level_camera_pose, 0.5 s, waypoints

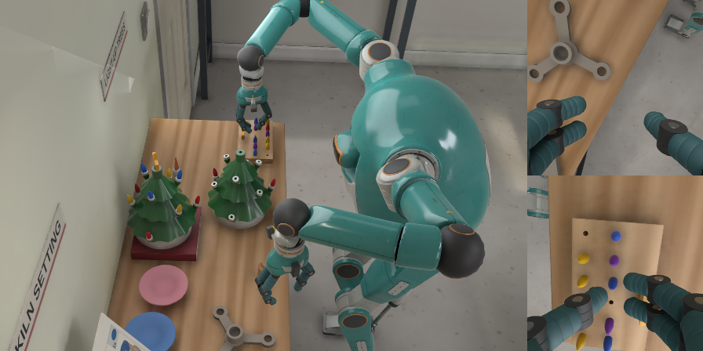R 16 1184 1420, 7 100 -5, -99 6 -12, 13, tips 0 -15 145, 12 15 147, -12 15 146. L 86 1082 754, 0 100 0, 92 0 40, 48, tips 0 33 146, 12 -32 147, -12 -32 147. Base. Camera 1282, 3 70 71, 100 -4 0
R504796605507600495401506488013t500500500i500500500m500500500 L522770438500600500592500540048t500500500i500500500m500500500 B500500500

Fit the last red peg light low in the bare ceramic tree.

R516801623501600500400501500013t500499501 L522770438501600501592499540048 B500501500
